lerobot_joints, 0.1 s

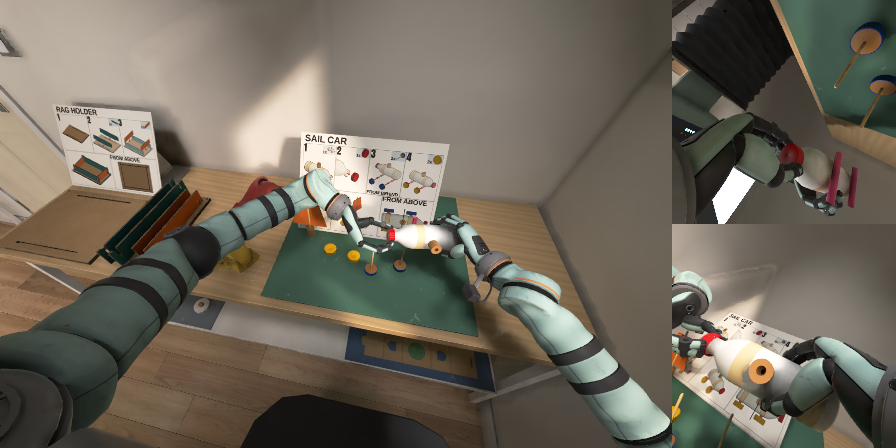R joints 18 39 -24 111 35 -25 43, 525 -131 187, 45 60 -67, 78 11 62, 47, tips 12 11 105, 21 71 105, 4 70 105. L joints 61 29 -51 62 -76 93 -41, 506 -22 195, 18 -98 -12, 93 13 34, 23, tips 14 -22 104, 20 -58 105, 7 -58 105. Torso joints 266. Base. Head 11 42. Camera 128 16 642, 65 15 -74, 20 -98 -2
{"right_j1.pos": 18.1, "right_j2.pos": 39.0, "right_j3.pos": -24.1, "right_j4.pos": 111.1, "right_j5.pos": 35.3, "right_j6.pos": -24.8, "right_j7.pos": 43.3, "right_grip.pos": 58, "right_thumb_x.pos": 12.4, "right_thumb_y.pos": 10.8, "right_thumb_z.pos": 104.5, "right_index_x.pos": 20.5, "right_index_y.pos": 70.9, "right_index_z.pos": 105.4, "right_middle_x.pos": 4.0, "right_middle_y.pos": 69.7, "right_middle_z.pos": 105.2, "left_j1.pos": 60.7, "left_j2.pos": 28.8, "left_j3.pos": -51.3, "left_j4.pos": 61.5, "left_j5.pos": -75.5, "left_j6.pos": 92.7, "left_j7.pos": -40.6, "left_grip.pos": 29, "left_thumb_x.pos": 13.5, "left_thumb_y.pos": -22.1, "left_thumb_z.pos": 104.0, "left_index_x.pos": 20.0, "left_index_y.pos": -57.9, "left_index_z.pos": 105.3, "left_middle_x.pos": 7.0, "left_middle_y.pos": -57.8, "left_middle_z.pos": 104.8, "t1.pos": 266.1, "forward.pos": 0.0, "left.pos": 0.0, "turn_left.pos": 0.0, "pan.pos": 11.4, "tilt.pos": 42.4}

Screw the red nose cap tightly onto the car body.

{"right_j1.pos": 18.2, "right_j2.pos": 39.1, "right_j3.pos": -24.2, "right_j4.pos": 111.2, "right_j5.pos": 35.4, "right_j6.pos": -24.8, "right_j7.pos": 43.3, "right_grip.pos": 40, "right_thumb_x.pos": 16.9, "right_thumb_y.pos": 48.8, "right_thumb_z.pos": 92.4, "right_index_x.pos": 18.4, "right_index_y.pos": 50.1, "right_index_z.pos": 102.2, "right_middle_x.pos": 4.1, "right_middle_y.pos": 51.1, "right_middle_z.pos": 100.9, "left_j1.pos": 61.3, "left_j2.pos": 33.4, "left_j3.pos": -52.9, "left_j4.pos": 73.7, "left_j5.pos": -83.6, "left_j6.pos": 81.5, "left_j7.pos": -41.5, "left_grip.pos": 10, "left_thumb_x.pos": 17.9, "left_thumb_y.pos": -58.5, "left_thumb_z.pos": 85.5, "left_index_x.pos": 17.1, "left_index_y.pos": -37.5, "left_index_z.pos": 97.9, "left_middle_x.pos": 4.7, "left_middle_y.pos": -38.2, "left_middle_z.pos": 95.7, "t1.pos": 266.1, "forward.pos": 0.0, "left.pos": 0.0, "turn_left.pos": 0.0, "pan.pos": 11.3, "tilt.pos": 42.4}
